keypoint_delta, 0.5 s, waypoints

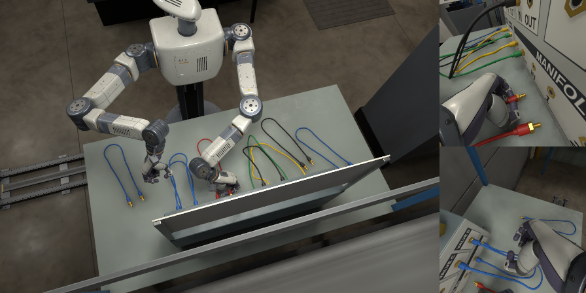R -185 1136 344, 49 81 -32, -87 41 -28, 14, tips 17 26 106, 17 68 107, 6 43 74, -10 40 66, -22 39 59. L 81 1355 349, 15 89 -43, -94 0 -34, 3, tips 18 -32 106, 19 -56 107, 6 -44 71, -10 -40 63, -21 -40 56. Base. Camera 1350, 2 92 39, 100 -2 0

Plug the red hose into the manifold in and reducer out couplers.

R516499500498501500490503498t500499500i500500500m501500500r499500500l500500500 L500490502505499501497499498t502481489i505521486m500500495r500499495l500499497 B500500500
